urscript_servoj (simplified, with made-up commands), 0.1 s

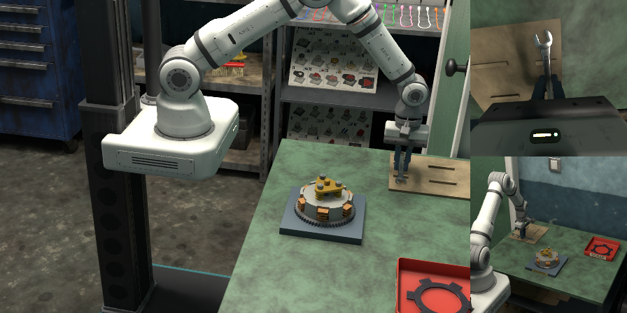R joints -10 49 92 1 39 -80, 642 100 24, 0 1 -100, -100 1 0, 13. Torso joints 509. Base. Camera 555 -1464 890, -20 85 -49, 97 24 1
servoj([-0.1682, 0.8600, 1.5987, 0.0088, 0.6831, -1.4042])
rq_move(225)
set_torso([0.509])
set_base([0.000, 0.000, 0.0000])

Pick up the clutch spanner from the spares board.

servoj([-0.1681, 0.8497, 1.6016, 0.0085, 0.6905, -1.4088])
rq_move(255)
